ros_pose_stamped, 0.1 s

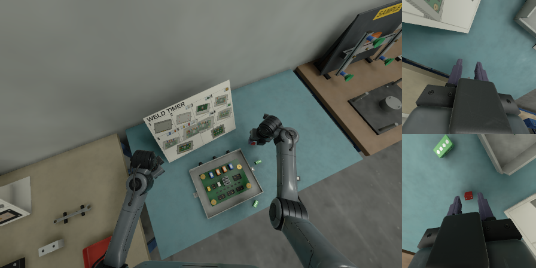R 502 -277 889, 0 0 -100, 7 100 0, 40. L 330 209 937, 0 0 -100, -73 -68 0, 32. Base. Camera 216 2 1714, 36 1 -93, 3 -100 0
right_pose: {position: {x: 0.5017, y: -0.2774, z: 0.8893}, orientation: {x: -0.033, y: -0.999, z: -0.001, w: 0.000}}
right_gripper: {position: 0.0399}
left_pose: {position: {x: 0.3299, y: 0.2092, z: 0.9367}, orientation: {x: -0.916, y: 0.401, z: 0.000, w: 0.001}}
left_gripper: {position: 0.0317}
base: {forward: 0.0000, left: 0.0000, turn_left: 0.000}

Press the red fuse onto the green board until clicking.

right_pose: {position: {x: 0.5015, y: -0.2784, z: 0.8758}, orientation: {x: -0.036, y: -0.999, z: 0.000, w: 0.000}}
right_gripper: {position: 0.0269}
left_pose: {position: {x: 0.3297, y: 0.2091, z: 0.9367}, orientation: {x: -0.916, y: 0.401, z: 0.000, w: 0.001}}
base: {forward: 0.0001, left: -0.0001, turn_left: 0.000}
